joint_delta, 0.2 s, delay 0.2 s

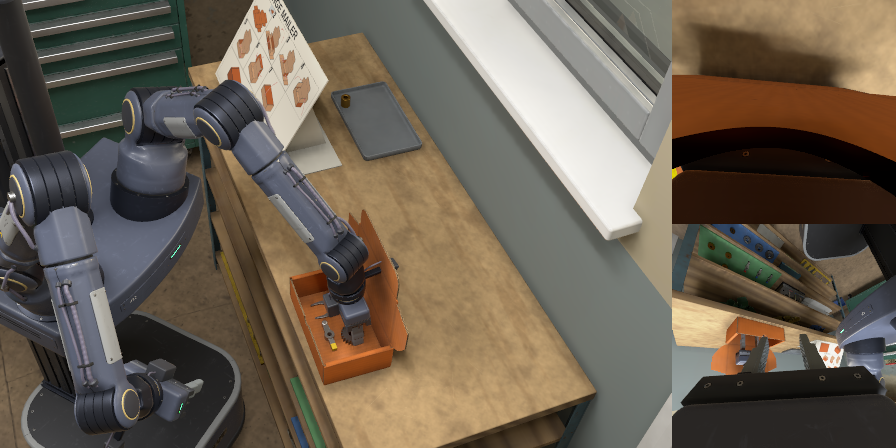R joints -19 35 -58 104 48 82 34, 410 -230 997, -2 71 -71, -100 0 3, 44. L joints -34 65 -34 78 7 44 57, 569 87 857, 8 9 -99, 73 -69 0, 53. Torso joints 541. Base. Camera 942 -772 2210, -29 60 -75, 88 47 3

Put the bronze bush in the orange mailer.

L448380467542470583496485 B500500500
